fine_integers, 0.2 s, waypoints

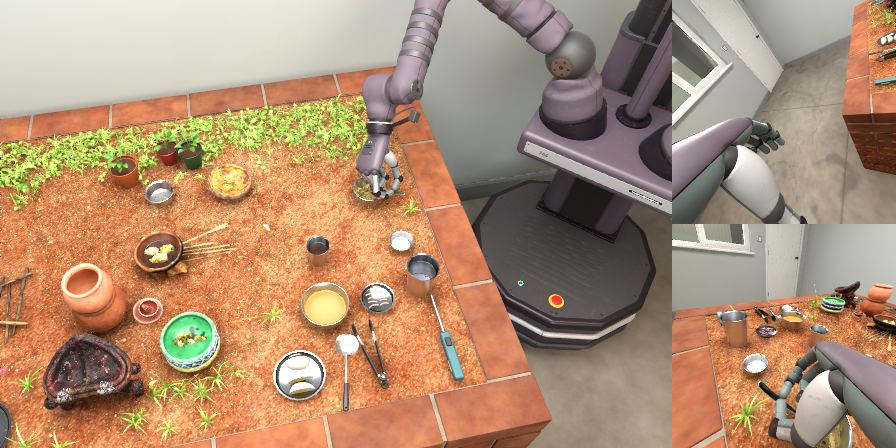R 526 -405 796, 4 50 -86, 100 -8 0, 0, tips 17 32 122, 17 48 124, 7 38 65, -9 36 57, -23 36 52. L 589 329 1007, 0 0 -100, -100 0 0, 114, tips 15 24 137, 21 -109 141, 4 -109 141, -13 -110 136, -28 -111 118. Camera 1350 -17 1905, -49 -33 -81, -55 83 0
52567,-40508,79583,-20116,-18483,-5448,0,1704,3155,12214,1733,4798,12355,730,3767,6534,-896,3634,5735,-2338,3593,5166,58861,32865,100701,22209,-22214,-29,11420,1504,2438,13741,2106,-10926,14062,401,-10931,14050,-1255,-10998,13595,-2805,-11108,11814

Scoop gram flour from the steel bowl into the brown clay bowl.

53514,-40937,78572,-22200,-17828,-4365,11,1643,4153,11807,1930,3845,11742,727,3771,6573,-898,3638,5728,-2338,3548,5207,58861,32885,100698,22209,-22212,0,11420,1504,2438,13741,2106,-10926,14062,401,-10930,14051,-1255,-10998,13595,-2805,-11108,11815
